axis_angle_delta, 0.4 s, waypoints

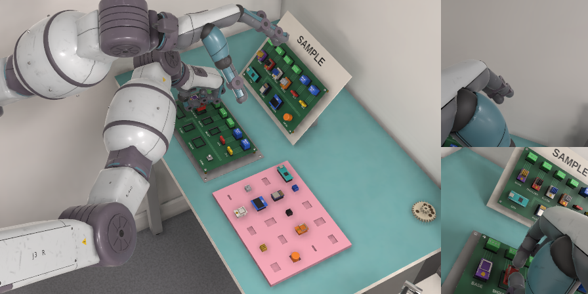R 866 -63 861, 3 4 -100, 85 -52 1, 1, tips 24 42 133, 27 72 135, 9 56 79. L 709 -325 1266, 21 -72 -66, -97 -10 -21, 119, tips 21 14 152, 30 -130 154, 6 -130 154. Base. Camera 35 -747 1988, 51 38 -77, 60 -80 0

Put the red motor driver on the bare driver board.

right position: -0.1 0.0 -0.9; rotation: 0.87 0.34 0.37 1.1; gripper: 0.0; thumb: 0.1 0.7 -0.3; index: 0.1 -0.6 -0.3; middle: 0.0 0.0 0.0
left position: 0.0 0.0 0.0; thumb: 0.0 0.0 0.0; index: 0.0 0.0 0.0; middle: 0.0 0.0 0.0
base: 0.0 0.0 0.0
